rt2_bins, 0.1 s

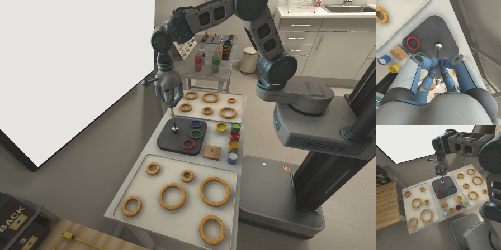R 623 151 200, 0 0 -100, 21 -98 0, 3, tips 0 -13 156, 12 0 157, 0 9 157, -10 0 157. Base. Camera 350 717 632, 25 -69 -67, -96 -29 -6

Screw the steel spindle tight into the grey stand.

0 128 128 128 128 128 87 255 128 128 128 128 128 128 128 128 128 128 128 128 128 128 128
